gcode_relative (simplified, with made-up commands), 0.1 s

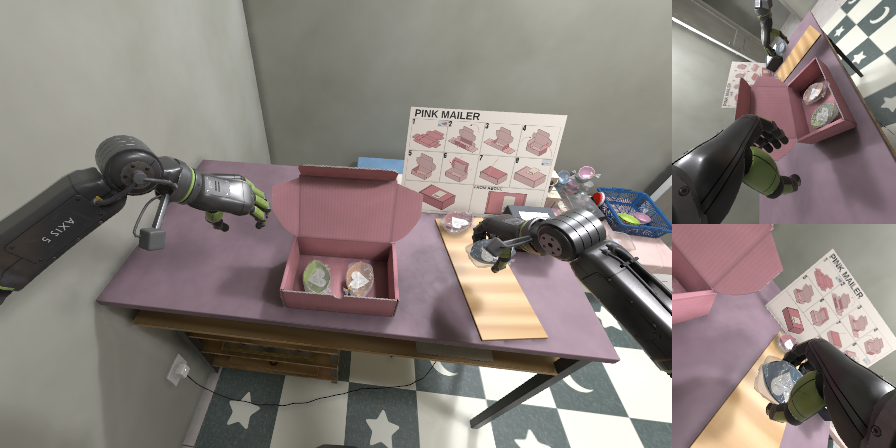R 530 -309 909, 8 -8 -99, 97 22 6, 58, tips 15 9 124, 21 81 125, 4 82 125, -13 77 122, -27 79 110. L 491 216 1013, 33 9 -94, -27 96 0, 50, tips 15 -14 124, 21 -79 126, 4 -79 125, -13 -80 122, -28 -82 109. Base. Head 3 46. Camera 93 13 1430, 70 3 -71, 5 -100 1

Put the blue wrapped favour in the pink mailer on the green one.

T1 G91 G1 X-13.6 Y16.0 Z4.2 A-0.7 B-0.2 C4.1 S43.7
T2 G91 G1 X0.0 Y0.0 Z0.0 A0.0 B0.0 C0.0 S49.8
